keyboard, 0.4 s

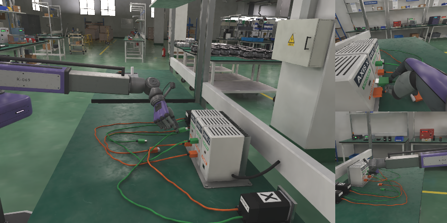R 54 395 941, 64 75 -14, -21 0 -98, 0, tips 15 38 122, 15 65 123, 7 33 76, -8 30 69, -17 31 61. Base. Camera 499, 1 32 95, 100 -4 0

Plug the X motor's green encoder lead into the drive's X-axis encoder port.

> d4 w1
